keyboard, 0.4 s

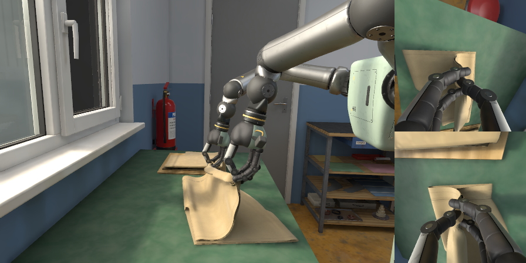R 63 338 1113, -24 97 -1, 97 24 6, 2, tips 0 -7 145, 23 -11 139, 0 12 148, -23 0 145. L 110 248 705, -23 97 -2, -97 -23 -6, 0, tips 0 2 144, 23 9 139, 0 -15 147, -23 5 142. Base. Camera 1227, 0 18 98, 100 -1 0

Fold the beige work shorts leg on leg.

R> d8 f9 w1 j4 x2 L> d31 f26 w3 j4
